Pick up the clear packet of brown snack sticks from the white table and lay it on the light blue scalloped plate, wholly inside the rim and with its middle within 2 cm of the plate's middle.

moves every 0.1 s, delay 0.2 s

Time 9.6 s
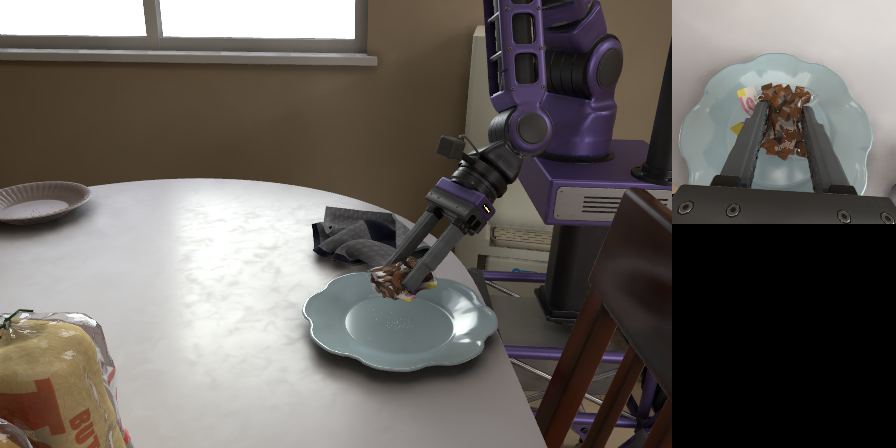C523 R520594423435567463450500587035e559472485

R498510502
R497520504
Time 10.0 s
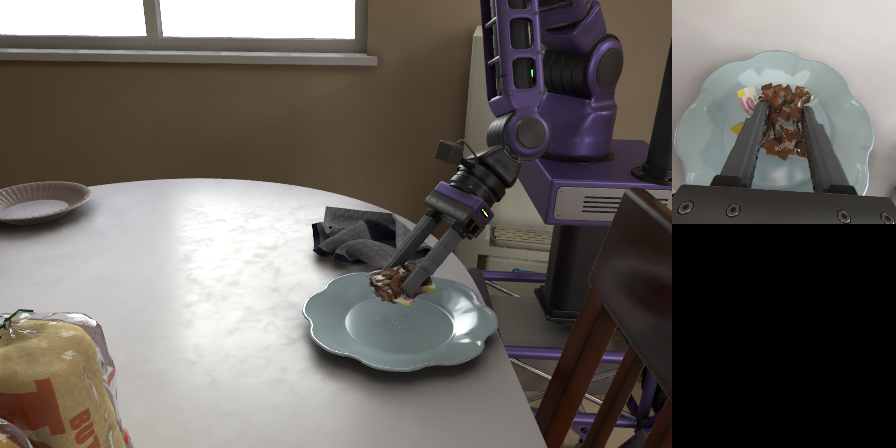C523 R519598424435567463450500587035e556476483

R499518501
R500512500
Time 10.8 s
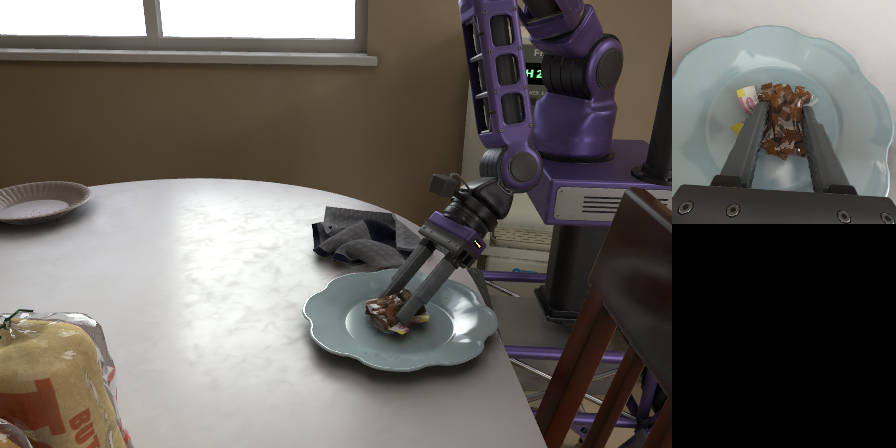C523 R519606425435567463450500587035e550483480

hold
hold
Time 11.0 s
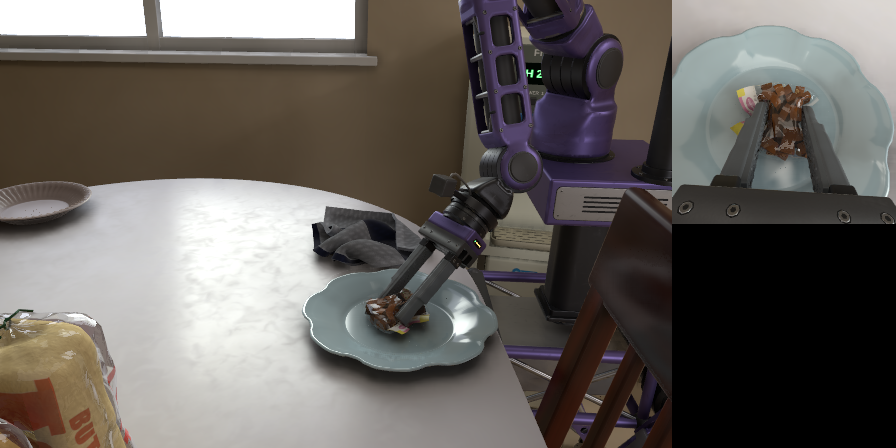C523 R519606425435567463450500587042e550483480

hold
hold
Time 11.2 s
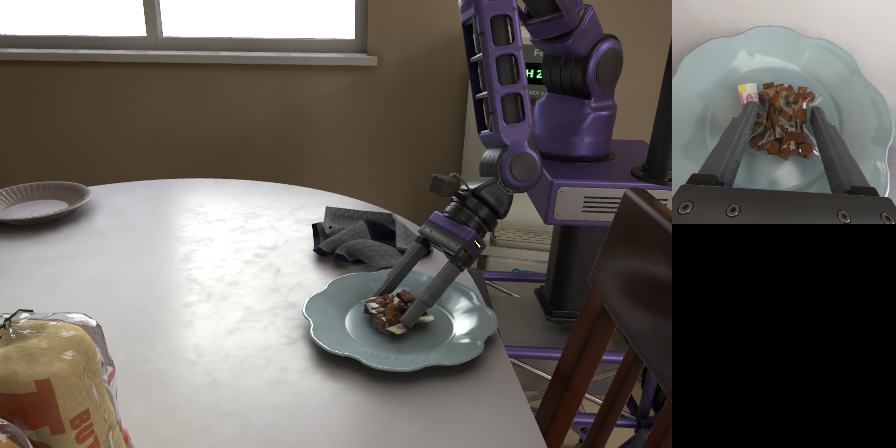C523 R518606425435567463450500587062e550483480

hold
R501496500
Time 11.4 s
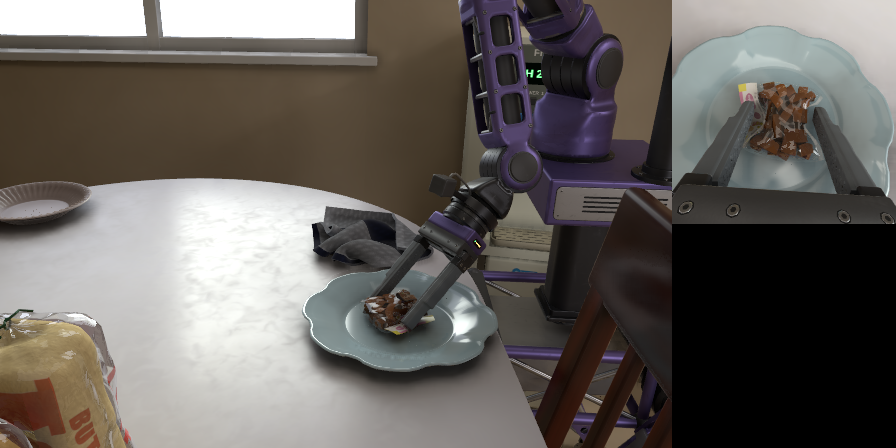C523 R518606425435567463450500587062e550483480

R501488500
R502478501
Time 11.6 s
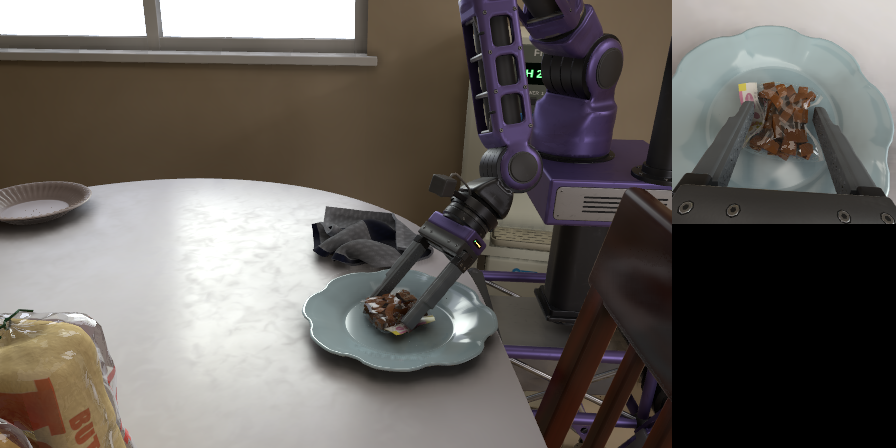C523 R519606425435567463450500587062e551482480

R504470502
R508465504
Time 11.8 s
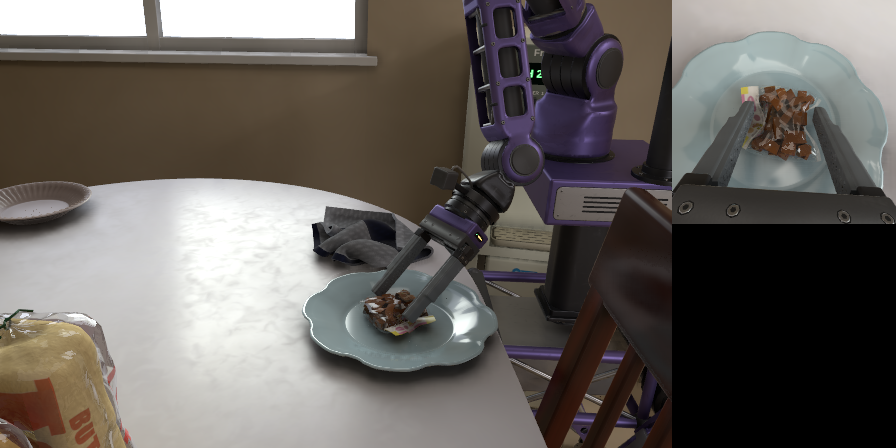C523 R519601425435567463450500587062e553478482

R511465505
R512469506
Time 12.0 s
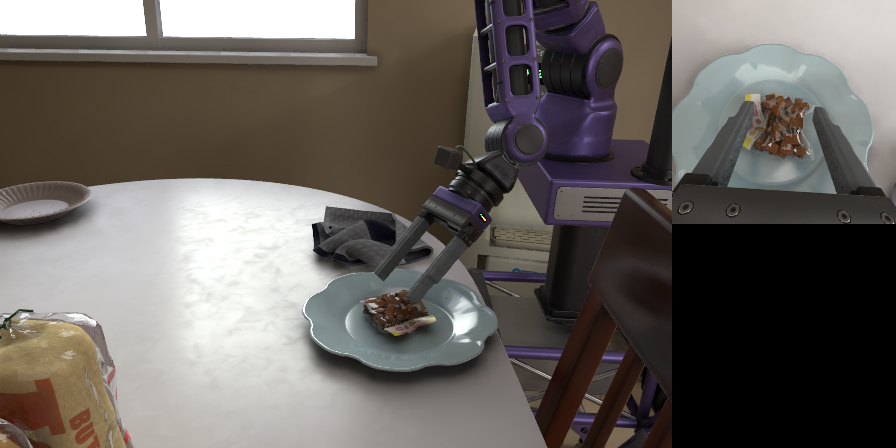C523 R521594426435567463450500587062e559472486

R510476506
R507485504
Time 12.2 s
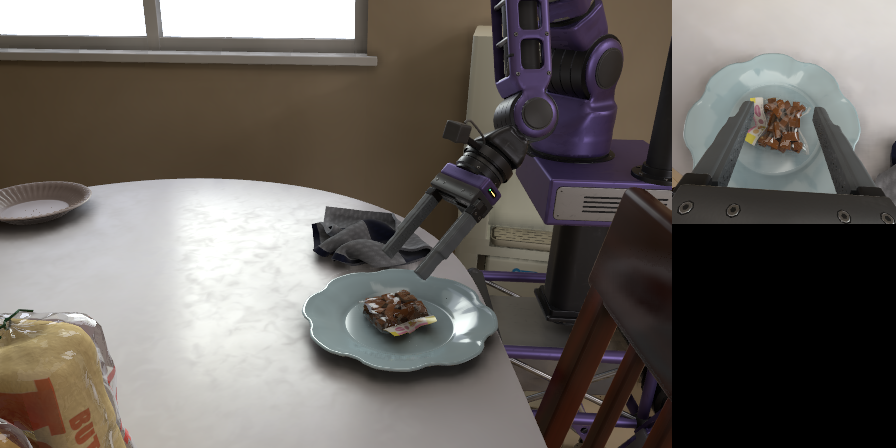C523 R523587427435567463450500587062e566466490

R503494502
hold
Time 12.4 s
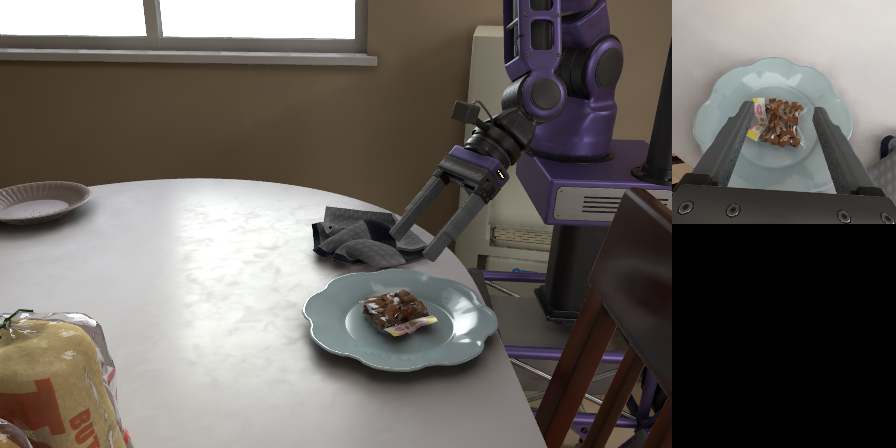C523 R525583428435567463450500587062e569463493

hold
hold
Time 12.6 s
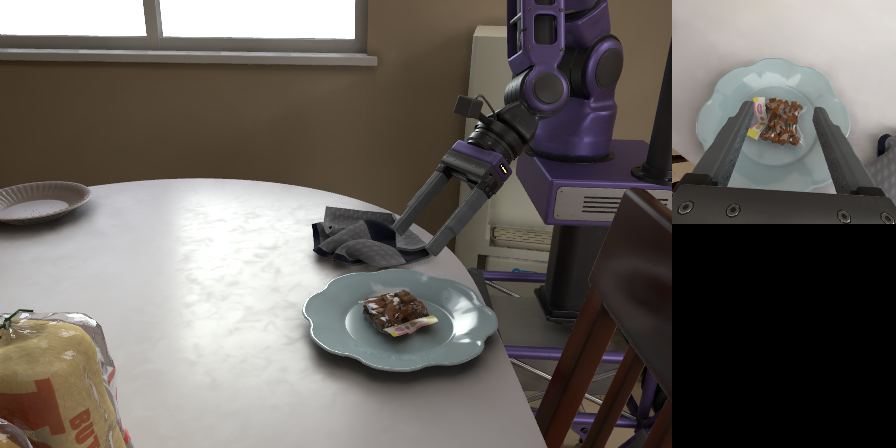C523 R525583428435567463450500587062e570463493

hold
hold
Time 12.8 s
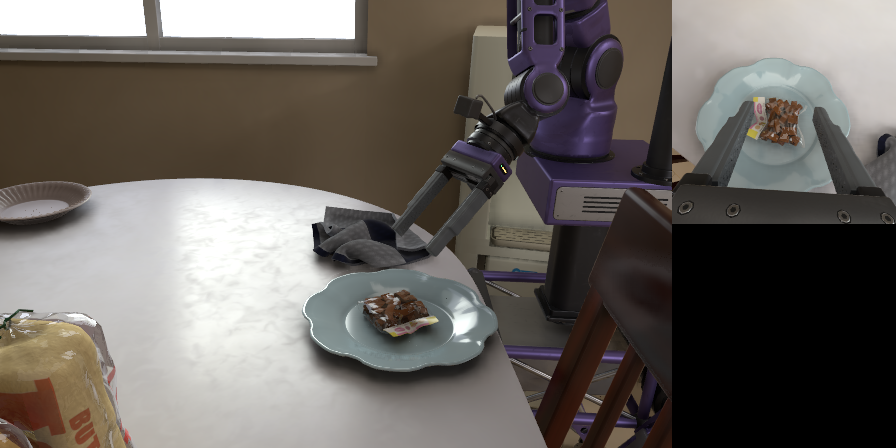C523 R525583428435567463450500587062e570463493

hold
hold
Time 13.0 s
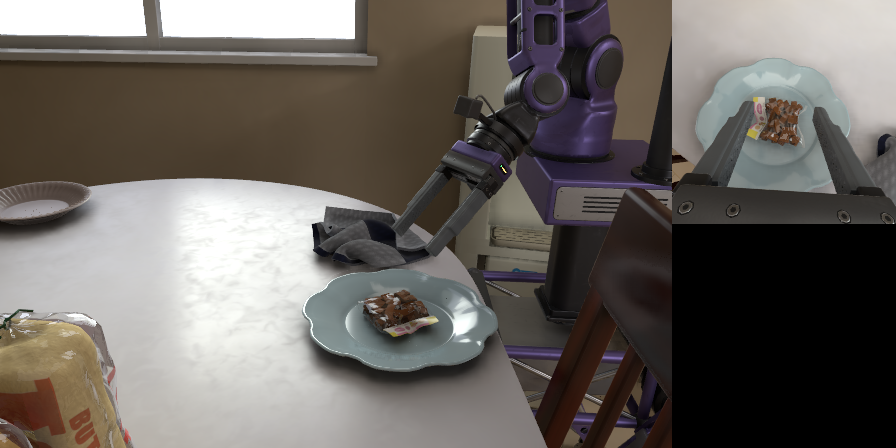C523 R525583428435567463450500587062e570463493

hold
hold
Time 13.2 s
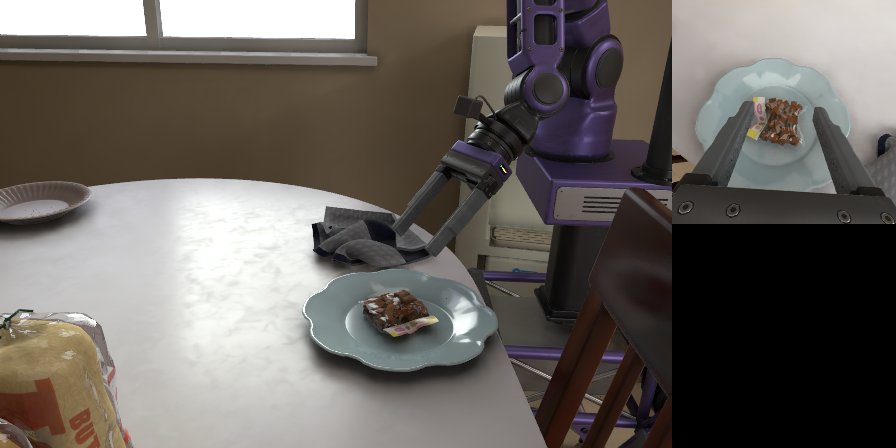C523 R525583428435567463450500587062e570463493

hold
hold
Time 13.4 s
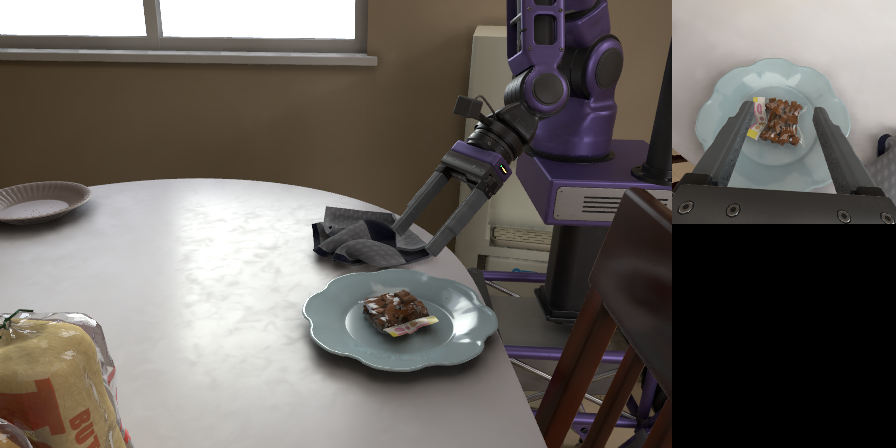C523 R525583428435567463450500587062e570463493

hold
hold
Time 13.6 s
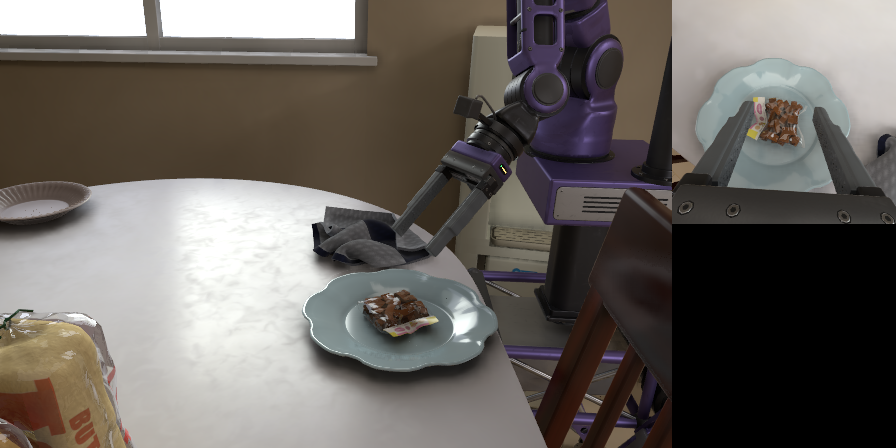C523 R525583428435567463450500587062e570463493

hold
hold
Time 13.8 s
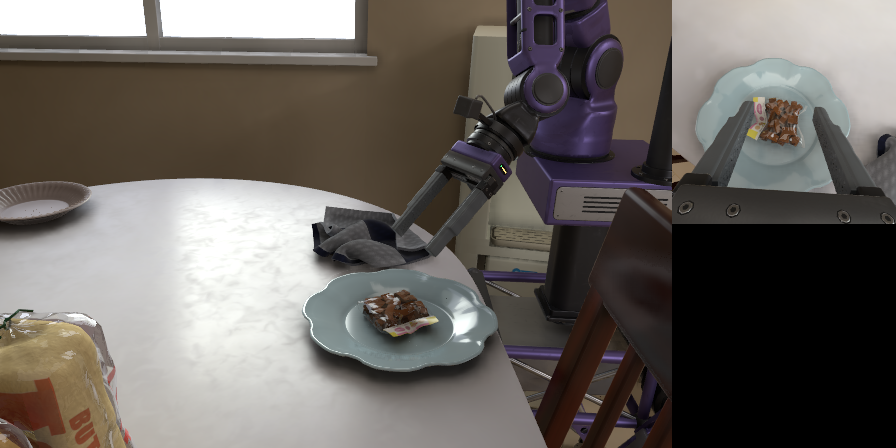C523 R525583428435567463450500587062e570463493

hold
hold
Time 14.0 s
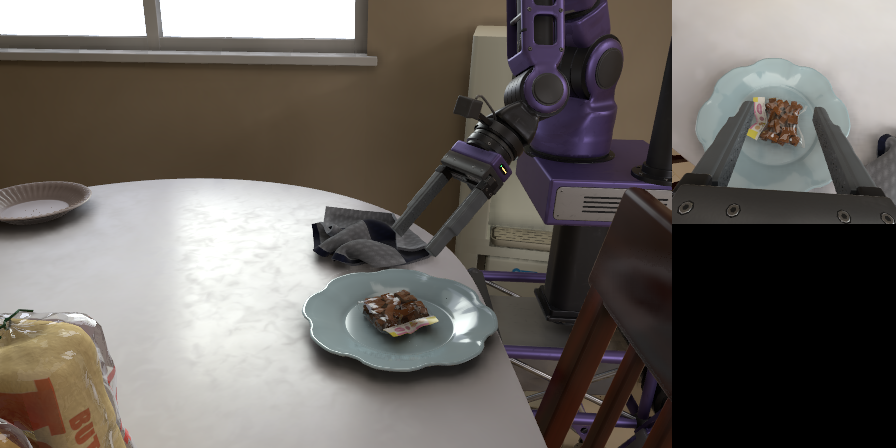C523 R525583428435567463450500587062e570463493

done
